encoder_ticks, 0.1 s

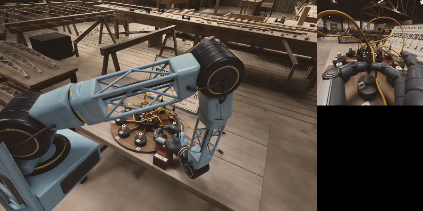R joints 54 67 6 112 71 84 -88, 562 -163 975, 54 84 -2, 84 -54 2, 5, tips 0 -17 157, 30 94 176, 0 11 160, -30 98 175. Torso joints 645. Base. Camera -121 -454 1621, 75 35 -56, 46 -88 6
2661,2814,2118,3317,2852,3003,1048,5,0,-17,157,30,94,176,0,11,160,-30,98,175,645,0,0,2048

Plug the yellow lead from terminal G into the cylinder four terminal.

2661,2822,2117,3311,2851,3000,1046,0,0,-1,147,30,95,176,0,-16,141,-30,98,175,645,0,0,2048
